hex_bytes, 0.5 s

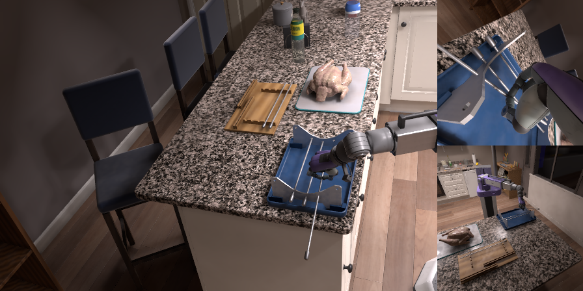R 197 1002 1087, 11 95 29, -93 0 36, 0, tips 18 39 103, 20 54 102, 7 33 73, -8 29 67, -17 31 59. Base. Camera 1072, -9 59 80, 99 16 0

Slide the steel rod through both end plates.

6D67F68DB7FCA0D816FFF800800800800800800800800800800800800800800800800800800
